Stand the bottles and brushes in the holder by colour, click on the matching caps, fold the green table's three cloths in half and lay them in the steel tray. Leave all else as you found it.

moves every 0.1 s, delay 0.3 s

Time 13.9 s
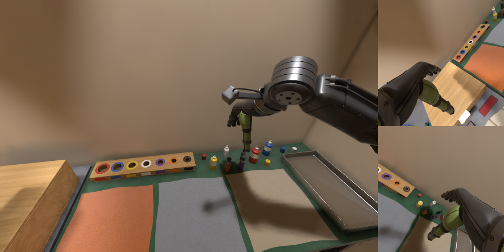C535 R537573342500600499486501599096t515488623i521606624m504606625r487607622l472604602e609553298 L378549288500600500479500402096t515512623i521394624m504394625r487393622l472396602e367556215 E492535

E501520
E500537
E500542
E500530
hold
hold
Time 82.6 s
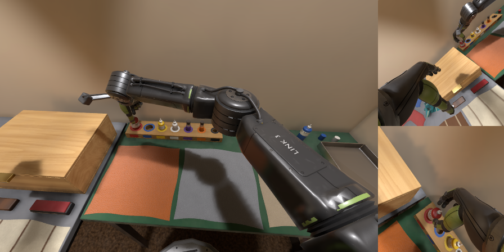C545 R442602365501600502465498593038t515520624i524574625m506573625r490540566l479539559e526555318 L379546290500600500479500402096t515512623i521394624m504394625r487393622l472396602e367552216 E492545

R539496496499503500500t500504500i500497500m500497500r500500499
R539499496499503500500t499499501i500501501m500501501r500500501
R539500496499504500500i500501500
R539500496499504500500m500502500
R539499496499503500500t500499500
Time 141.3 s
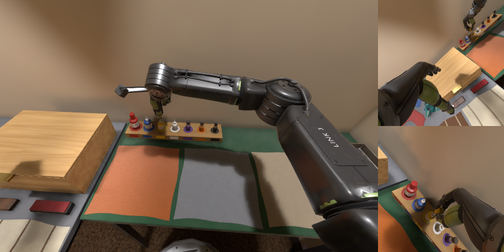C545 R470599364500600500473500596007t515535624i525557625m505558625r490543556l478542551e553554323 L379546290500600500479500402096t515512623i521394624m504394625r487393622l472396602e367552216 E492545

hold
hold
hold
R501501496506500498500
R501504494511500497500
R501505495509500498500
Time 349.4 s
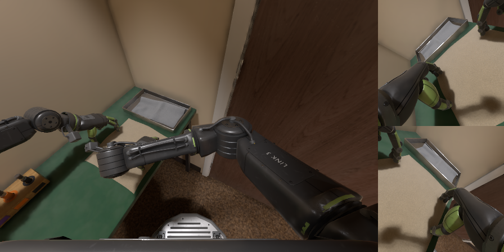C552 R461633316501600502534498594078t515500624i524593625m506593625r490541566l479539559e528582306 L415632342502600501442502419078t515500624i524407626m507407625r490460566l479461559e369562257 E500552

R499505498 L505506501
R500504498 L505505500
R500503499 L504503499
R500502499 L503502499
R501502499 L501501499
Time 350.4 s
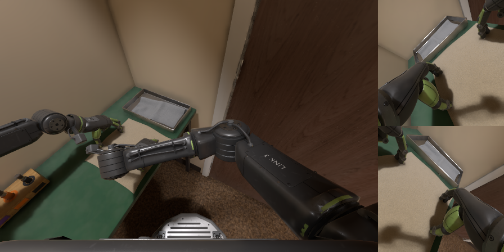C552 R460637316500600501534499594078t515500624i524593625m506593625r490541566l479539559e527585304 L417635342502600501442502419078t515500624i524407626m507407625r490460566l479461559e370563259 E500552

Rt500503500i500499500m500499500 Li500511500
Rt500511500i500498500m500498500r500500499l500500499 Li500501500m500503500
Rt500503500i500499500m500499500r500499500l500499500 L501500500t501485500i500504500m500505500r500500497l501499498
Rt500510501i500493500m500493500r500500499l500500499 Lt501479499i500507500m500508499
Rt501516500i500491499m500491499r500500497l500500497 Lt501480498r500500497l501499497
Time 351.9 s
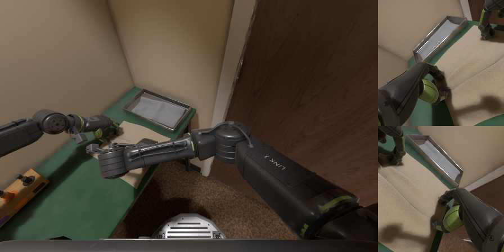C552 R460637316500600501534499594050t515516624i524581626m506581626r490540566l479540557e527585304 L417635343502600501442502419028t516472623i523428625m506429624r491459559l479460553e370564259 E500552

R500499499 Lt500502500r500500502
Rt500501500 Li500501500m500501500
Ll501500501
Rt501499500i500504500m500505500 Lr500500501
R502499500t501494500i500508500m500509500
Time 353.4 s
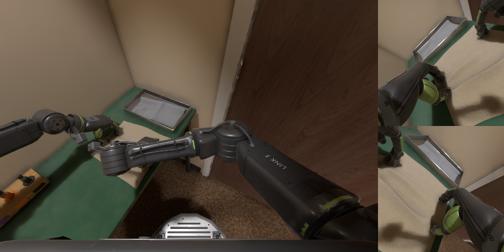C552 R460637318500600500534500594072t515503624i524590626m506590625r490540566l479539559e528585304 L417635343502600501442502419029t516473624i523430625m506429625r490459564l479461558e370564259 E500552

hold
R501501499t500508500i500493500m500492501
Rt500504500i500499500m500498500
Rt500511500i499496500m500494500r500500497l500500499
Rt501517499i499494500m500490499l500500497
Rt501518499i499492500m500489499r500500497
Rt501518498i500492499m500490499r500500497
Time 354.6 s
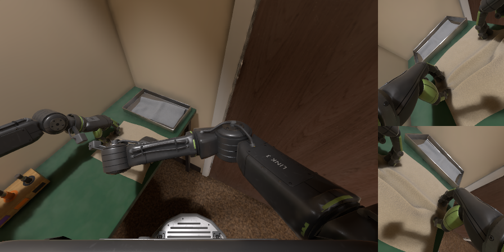C552 R460637318500600499534501594037t516526623i523580625m507576624r490540562l479540556e529585305 L417635343502600501442502419029t516474624i523430625m506429625r490459565l479461558e370564259 E500552

hold
Rt500497501r499501500l500500501
Rt500497501r500501502
Rr500500503l500499503
Rt499500500i500495499m500498500r500500503 Lt500498500i500501500m500502500
Rt500506499i500493499m500496499r500500501 Lt500493499i500504500m500504499r500500499l500500499
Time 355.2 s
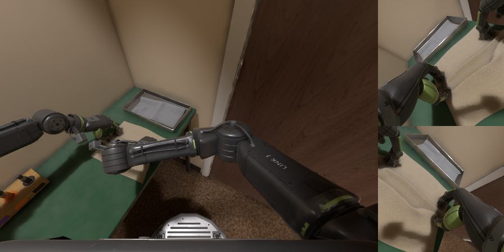C552 R460637318500600500534501594032t515526623i524575625m506571624r490541558l479541553e529585305 L417635343502600501442502419029t516474624i523430625m506430625r490459565l479461558e370564259 E500552

Rt501512497i499490498m500493498r500501498l501501499 Lt501487497i499507499m500507498r500500497l500500497
Rt501513497i499491499m499493499l501501498 Lt501485496i499507498m500508497
Rt501511497i499492499m499494499r500501497l501501498 Lt501489497i499506498m500507498r500500497l501499498
Ri499493499m500496499r500501497l500501498 Lt500493498i500505499m500505499r500500497l501499498
Rt500504499i499493499m500496499l500500498 Ll501499498
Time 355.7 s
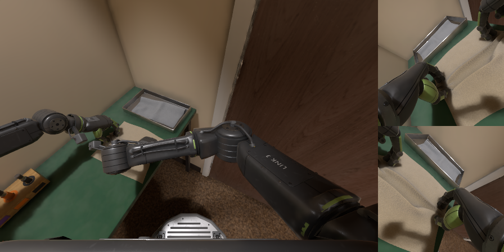C552 R460637318500600499534501594022t515531623i524569625m506567624r490541561l478540555e529585305 L417635343502600501442502419020t516468623i523433625m506433624r490459564l478461557e370564259 E500552

Ri500494499m500497500r500501498l500501498 L501498499t500497500i500503500m500503500r500500497l500500498
Rt500503500i500495499m500497500 Lt500497500l500500498
Rt500503500i500495499m500497500 Lt500497500i500503500m499503500r500499497
Rt500504499i500495499 Lt500496499i500504500m499503500l500499498
Rt500504499m500496499 Lt500495499m500504500
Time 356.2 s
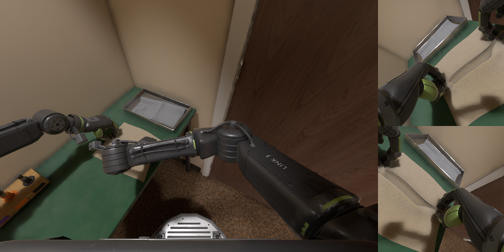C552 R460637318500600499534501594003t516542620i523562624m506559622r490543557l478541552e529585304 L417636342502600501442502419001t516456620i523441623m506440622r490459559l479460553e370564259 E500552

Ri499496499m500496499r499500499 Li499505499m500504499r499499499l500499499
Rt500505499i499496499 Lt500494498
Ri499495499m500496499 Li499506499m500504499r499498499
Rt500506498 Lt501493498
R501499500m500495499 L501498499i500506498
R501498500i499494499 Lt501492497i499506498m500505498
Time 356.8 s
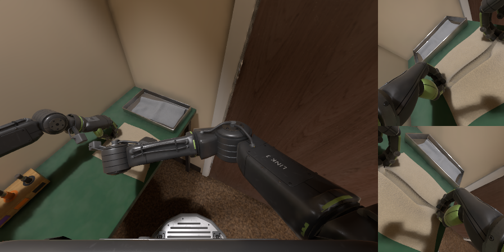C552 R460637318500600499534501594000t516544621i523559624m506557623r489543556l478542551e529585305 L417635343502600501442502419000t516455621i523442624m506444623r490458556l478458551e370564259 E500552

R501498499 L501497499t501491497i499507498
R501497499t500507498m499495498 L501496499
R501496499t500508497i500494498 L501496499
R501495499t500509497i500493498m500495498 L501495499m499506498
R501495499 L501494500t500491496i499507497
R501494499 L501494500
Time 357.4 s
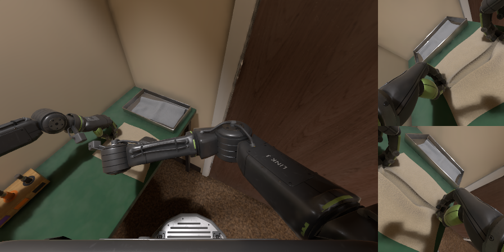C552 R460637317500600499534501594000t516543621i523558625m506556624r489543556l478542551e529585305 L417635342502600501442502419000t516455622i523443625m506445624r490457556l478458551e370563259 E500552

R501493499t500510497m499494498 L501493499t501490496
R501492499i498493497 L501492499t501490496
R501492499 L501492499
R501493499t501510496i498492497m500493497 L501493499
L501495499
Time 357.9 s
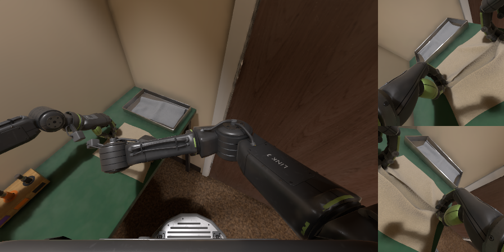C552 R461634317500600499534501594000t516543622i524557625m506555624r489543556l478542551e529584305 L417632342502600501442502419000t516456622i523445624m506446624r490457556l478458551e370563258 E500552

hold
hold
Rt501511496
R501498499
hold
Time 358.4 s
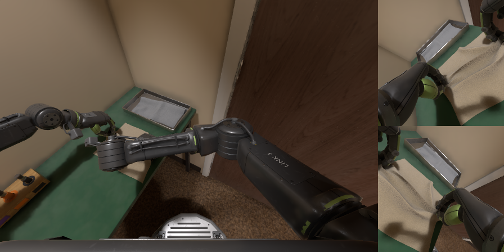C552 R461632317500600499534501594000t516543622i523557625m506555625r489543556l478542551e529583305 L417630342502600501442502419000t516456622i523445624m506446624r490457556l478458551e370562258 E500552

hold
R502500502 L503499502
R504501505 L504501505
R505502508 L505502507
R506503509 L506503508
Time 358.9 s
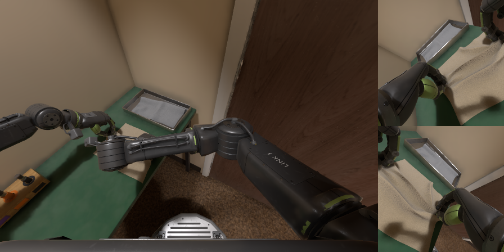C552 R461632317500600499534501594000t515543622i523557625m506555625r489543556l478542551e529583305 L417630342502600501442502419000t516456622i523445624m506446624r490457556l478458551e370562258 E500552

R507504509i499492498 L506503509
R506504508 L506504509
R505503507 L506503507
R504502506t501512496i499492497m499493497 L504502505
R503501503 L502501502
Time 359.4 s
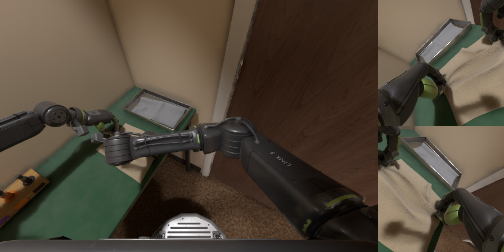C552 R463634322500600499534501594000t515543622i523557625m506555625r489543556l478542551e531584306 L419632347502600501442502419000t516456622i523445624m506446624r490457556l478458551e371564262 E500552

Li499506498
Rt502512495m500492496
hold
hold
Rt501503498i499500499m500500498r500499502l501499501 Lt500499499i500499499m500498499r500501502l500501501
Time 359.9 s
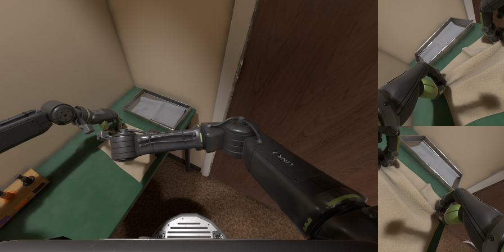C552 R464635325500600499534501594000t515543623i524555625m506554625r489543556l478542551e533584307 L421633349502600501442502419000t516456622i523445624m506446624r490457556l478458551e373566265 E500552

Rt500485502i500513501m500514501r500499504l501499503 Lt499516502i500486501m501486501r501503506l501502505
Rt500474502i499521501m500523501r501497507l501497506 Lt499528502i500478501m501477501r500502507l501502508
Rt499473502i500521501m500521501r500498507l501498507 Lt499527502i500480501r500501505
Rr500499505
Rr500501503l500500502 Lm500496500r500500502l500500502
Rr500500502l500500501 Lr500500502
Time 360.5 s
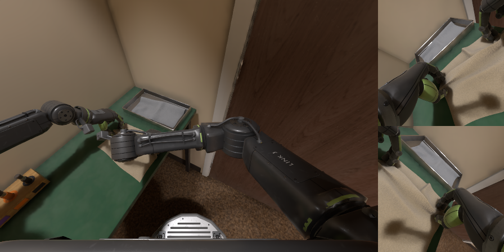C552 R464635325500600499534501594029t515526625i524570626m507571626r490540561l479540556e533584307 L421633349502600501442502419031t515474624i524429626m507429625r490459562l479461557e373566265 E500552

Rr500500501 Lr500500502
Lr500500502
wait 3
L501498499
R501498499 L501497499
R501495498 L501495498
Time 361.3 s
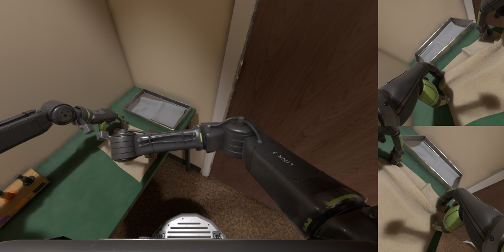C552 R464635325500600499534501594048t515515624i524578626m507578625r490540566l479539560e533584307 L421633349502600501442502419048t515485624i524422625m507422625r490459566l479461560e373566265 E500552

R500493497 L500493497
R499492495 L499492496
R497492493e495494501 L498492494
R496493491 L497492491
R496495490 L497493490
R496496490 L496495489
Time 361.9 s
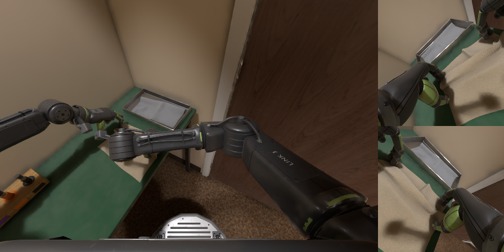C552 R464633324500600499534501594048t515515624i524578626m507578625r490540566l479539560e533583307 L420631349502600501442502419048t515485624i524422625m507422625r490459566l479461560e372565264 E500552

R496497489 L496497489
R496499490 L496499490
R497500491 L497500491
R498501493 L498500493
R499501495 L499500495
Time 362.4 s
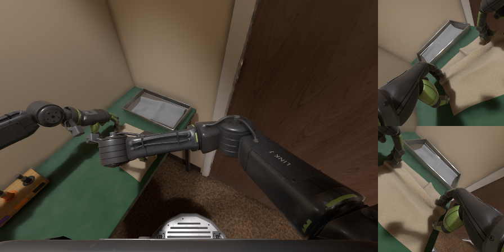C552 R461630319500600499534501594048t515515624i524578626m507578625r490540566l479539560e529582306 L418629344502600501442502419048t515485624i524422625m507422625r490459566l479461560e370562259 E500552

R500500497 L500500497
hold
hold
hold
R500498497500499501500 L501499498
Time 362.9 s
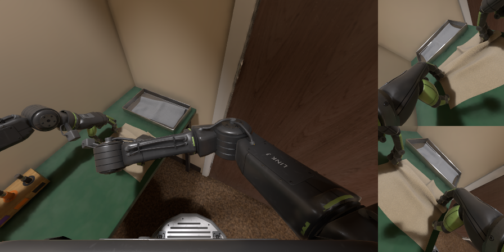C552 R460631316500600499534501594048t515515624i524578626m507578625r490540566l479539560e528583305 L416629341502600501442502419048t515485624i524422625m507422625r490459566l479461560e369561256 E500552

R498497495500497501500 L500499497
R497497493500495500500 L500500496
R496496491501495500500 L501501496
R496499491501495501500 L501502497
R496502491500496501500 L501503498
R496505492500496501500 L501504498
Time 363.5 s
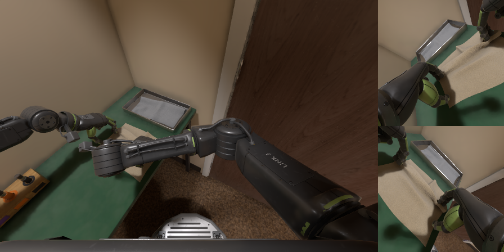C552 R458630314499600499529501596048t515515624i524579626m507578625r490540566l479539560e527583305 L416630340502600501442502419048t515485624i524422625m507422625r490459566l479461560e369561255 E500552

R495506492500496501500 L501503497501500500500
R496506493500497501500 L500502497
R497505493501497500500 L500502498
R498503495501498500500e497507495 L501502498
R499501497e499510494
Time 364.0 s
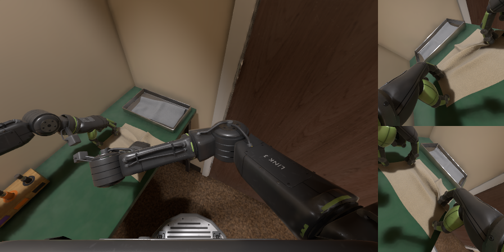C552 R455633309498600499522501598048t515515624i524579626m507578625r490540566l479539560e526584304 L416632339502600502442503419048t515485624i524422625m507422625r490459566l479461560e369561255 E500552

R500500498
R501500499500499500500
L501499499
R501499499
L501499499
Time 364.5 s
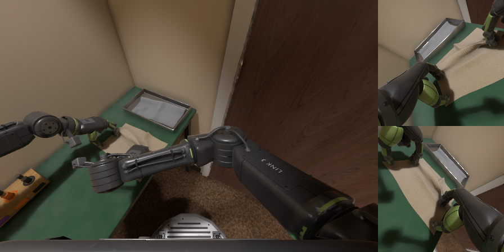C552 R454635308497600500519501598048t515515624i524579626m507578625r490540566l479539560e526588302 L416633339502600502442503419048t515485624i524422625m507422625r490459566l479461560e369562255 E500552

R501501498 L502501499
R500503498 L502504498
R500504498 L502504498
R501503498e499508495 L502503499
R501502499e500510494 L501502499
Re500508495 L501501499
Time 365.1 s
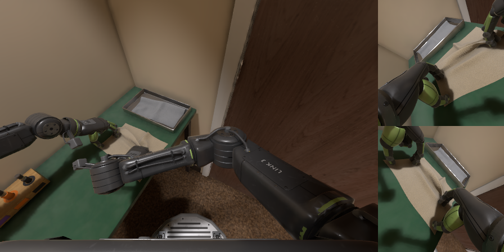C552 R454636308498600500519501598048t515515624i524579626m507578625r490540566l479539560e526588302 L416635338502600502442503419048t515485624i524422625m507422625r490459566l479461560e369562255 E500552

R501501499
hold
Rt500501500m499500500
Lt501499501
R501501500t500506500i500493500m500494500 Lt501494500i500506500m500506500
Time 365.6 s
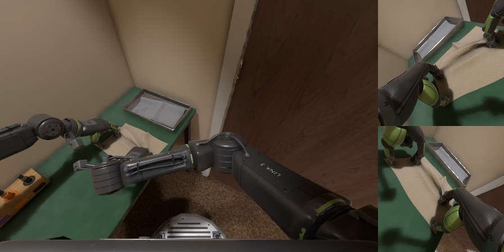C552 R454637307498600500519501598048t515515624i524579626m506578625r490540566l479539560e526592300 L416636339502600502442502419049t514485624i524422625m507422625r490459566l479461560e369562255 E500552

Rt500512500i500487500m500488500 L501501499t501488500i500512500m500512500
R501501501 L502501500i500512500
R502501502t501500500m500495500 L503501501t501497500i500500499m499500500
R502501504t501503499 L503501503t501492499i500501500m500501500r500500499l500500499
R502501505t501508498i499496499m500498499r500500499l500500499 L503501503t501488498i500503499m500503499r500500497l501500497
R502501504t501514498i499495499m500495499r500500497l500500497 L503501503m500505499
R502501503m500496499l501500497 L503501502r500500497
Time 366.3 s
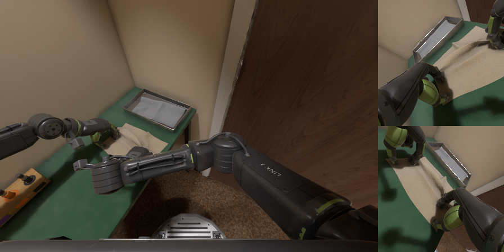C552 R454637308497600499518501598033t515518625i524566626m506568625r490540566l479539560e526592301 L416635339501600502442502419036t514482625i524431625m506430625r490459566l479461560e369563256 E500552

R502500503i500497499r500500497 L503501502t501492499i500502500m500502500r500500497l501500498
R502500503t501506499i500497499m500498500r500500497l501501497 L503500502m500502500l501500498
R502500503t500505500m500498500 Lt501495499i500502500r500500497l500500498
Rt500504499i500498500m500498500r500500497 L503500501t500494499i500502500m500502500l500500498
Rt500505499i500498500m500498500r500501497l500500498 L503500501i500502500m500502500r500499497l500500498
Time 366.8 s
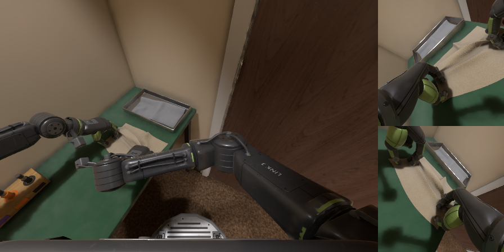C552 R454637309497600500519501598018t515529623i523560624m506564624r490540563l479539557e527591301 L417636340501600502442502419022t515472624i524436624m506435624r490459562l479461556e370563257 E500552

Rt500503499l500500498 Ll500499498
Rt500500501l500501499 Lt501496500i500502500m500502500r500499498l500499498
Rt500499501i500500501r500501500 Lt500497500r500499498
R501500500t500498501i500501501m500500501r500501502l500500502 Lt500499500i500501500r500499499l500499500
R501500500i500500501r500500502 Lt500503501i500495501m500496501r500501509l500501508
Rt500497501i500502501m500502501 L501500499t500517501i500483501m500484501
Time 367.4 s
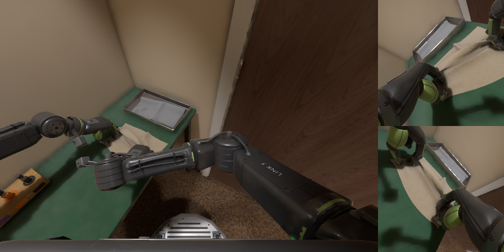C552 R454637310498600500519501598012t516532623i523557624m506561624r490541558l479540553e527591301 L418636340502600502442502419015t515468623i524439624m506439624r490459558l479460552e370563257 E500552

R501500498t499491501i501511501m500510501r500500502l501499502 L500500498t500523501i500482501m500482501
R500500497t499485501i501519501m500517501r500500502l500499504 L499501497t500524500
R500500496t499484500i500520500m500516500 L499501496t500519499
R500501496t500485500i500517499m500514500r500500502l500500503 L498501495t500515499
R500501496t500489500i500512499m500510500
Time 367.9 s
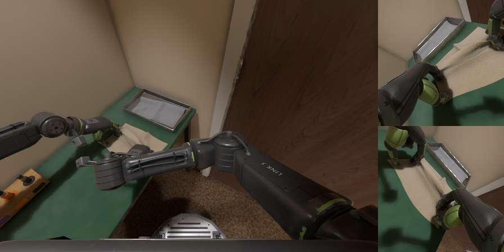C552 R454637310497600500519501598020t515528624i524562626m506565625r490541561l479540556e527591301 L418635340502600502442503419042t515481624i524424626m506424625r490460566l478461560e370563257 E500552

R500500496t500490500i500504500m500507500r500500502 L499501496t500503500i500501500m500501500
R500500496t500491500i500499500m500505500r500500502 L499501496t500488500i500505499m500505499r500500498l501500498
R500500496i500496500m500502500 L499501496t501479499i499508499m500509498r500500497
R500500496t500502500i500499500r500499502 L499501496t501478499i499508499m500510498l501500497
Rt501514500i500497500m500495500r500499499l500500499 Lt501480498i500506499m500507498r500500497
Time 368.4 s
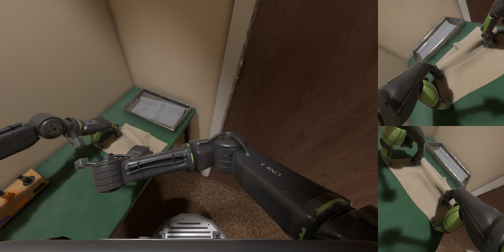C552 R454637309498600500519501598054t515514624i524583625m506583625r490541564l479539559e526591300 L417636339502600502442503419059t515495624i524422626m506420625r490459566l478461560e369563256 E500552

Rt501521498i499495500m500491499r500500497l500500497 Lt500502501i501492501m500493502r500500502l500500502
Rt500501500i500499500m500495500r500500501l500500501 L502500500t500509501m500491502r500500502l500500502
Rt500499500i500499500m500500501 Lt500512502
Rt500502500i500496500m500499500r500500501l500500501 Lt500511501r500500501l500500501
Rt500509499i500494500m500497500r500500497l501500497 Lt500510501
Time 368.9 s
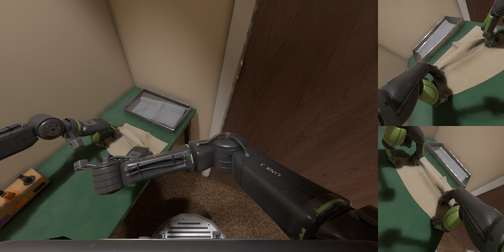C552 R454637308498600500519500598040t516524623i523577625m506580624r490540564l478539557e526592300 L416636339502600502442502419037t515478623i524426625m506426624r490460564l479461558e369563256 E500552

Rt500505500i500497500m500499500l501500497 Lt500509500
Ri500497500r500500497 Lt500509500
R500501499499500501500m500499501r499500497l500500498 L500502498
Rt500498501r499501498l500501498 L500503498499501501500
Rl500501499
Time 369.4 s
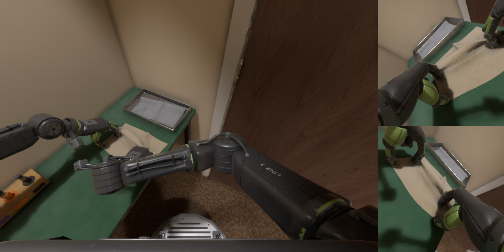C552 R454637308498600500519500598035t515526623i523575625m506578625r491540563l479539557e526592300 L417635339502600502442503419050t515486624i524421626m506421625r490460566l479461560e369563255 E500552

R500502498498500500500t500499500r500501501l500500501 L499503497499500501500
Ri500499500r500500502 L499503497t500505500
Rl500499502
Rr500500502 Lt501501500
hold
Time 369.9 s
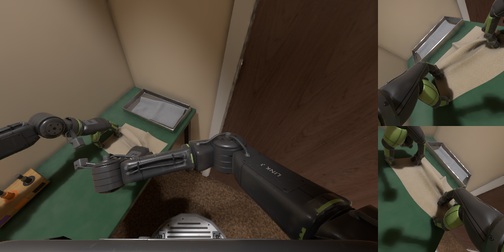C552 R454637308497600499519502598036t515524624i523573625m506578625r490541561l479540556e526592300 L416636339501600501441501419054t515489624i524420626m506420625r490460566l479461560e369563256 E500552

Rt500502500i500499500m500498500r500500501l501500501 Lt501500500i499501499
Rt501508498i500496499m500495499r500500499l501500500 Lt501499500
Rt501514497i500493499m500492499r500500497l501501498
Rt501514496i499492498m500491498 Lt501498501
R501502498i499494499r500500497l501500498 Lt501497501i501500501
Rt500506499i499495499m500493499r500500497l500500498
Rt499489504i501500502m500498502r500499505l500499504 Lt500497500
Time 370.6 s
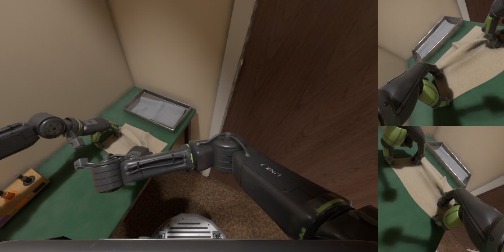C552 R454637308497600499519502598022t516534622i523568625m506575624r490541562l479540556e526592300 L416636339501600501441502419054t515489624i523421625m507420625r490460566l479461560e369563256 E500552

Rm500499502 Lt500497500m499502501
Ri501504501m500498502
Rt500500501i500499500m500500501 Lt500496499m499503501
Rt500509498i500496499m500497499r500501499l500501499 Lt501495499
Rt501514496i499493498m500495498r500500497l501500497 Lm500503500
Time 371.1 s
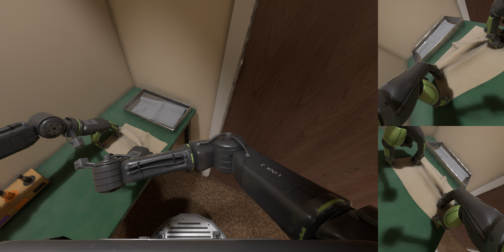C552 R454637308497600499519502598021t515530624i523565625m506568625r490540565l479539559e526592300 L416635339501600501441501419053t515488625i524421626m506419625r490460566l479461560e369563256 E500552

Rt501511497i499495499
Rt500503500i500499500m500497500r500500497l501500497
Rt500497501m500501501r500500497
Rt499495501l500500498 Lt500499500
Rt500496501r500501498l500501498
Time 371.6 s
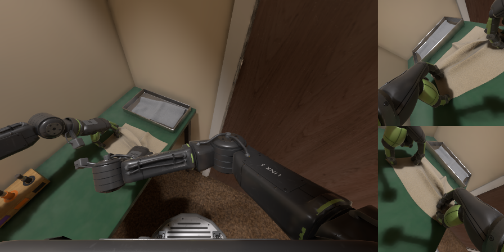C552 R454637308497600499519502598007t516541621i523562624m506564623r490540563l479539557e526592300 L416635339501600502441502419049t515484624i524421626m506421625r490460566l479461560e369563256 E500552

Rt500497502i500500501m500501501l500501499
Rt500497501r500501500l500501500 Lt499500500
Rm500502501r500500502l500500502
Rt500499500m500501500 Lt500501500
Rr500500502l500499502
Rr500500502l500499502
Rt500499501m500500501 Lt499501500
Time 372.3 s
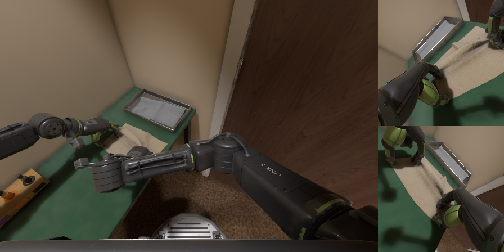C552 R454637308497600499519502598014t515534624i523562625m506565625r490541561l479540555e526592300 L416636339501600502441502419049t515484624i524421626m506420625r490460566l479461560e369563256 E500552

Lt499502500
Rr500500501
Rl501500501
hold
hold
Lt499502501
Lt499503501
Lm500502500
hold
hold
Lt499504500
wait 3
